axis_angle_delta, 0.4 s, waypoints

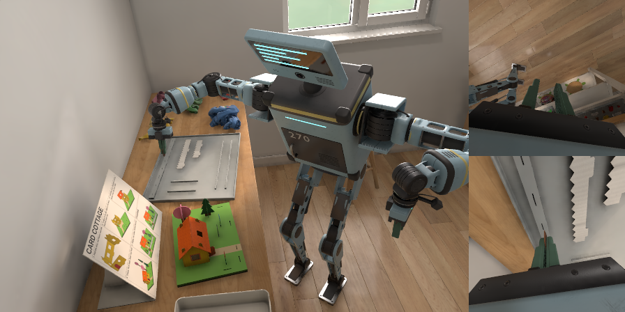R 314 -698 78, 18 11 -98, -55 84 -1, 2. L 332 417 152, 0 0 -100, 100 0 0, 30. Base. Camera 1228 554 1036, -62 -54 -57, -60 79 -10

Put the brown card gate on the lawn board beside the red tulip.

right position: 2.6 13.3 3.5; rotation: 0.02 0.06 1.00 2.6; gripper: 0.0
left position: 0.0 0.0 0.0
base: 0.0 0.0 0.0
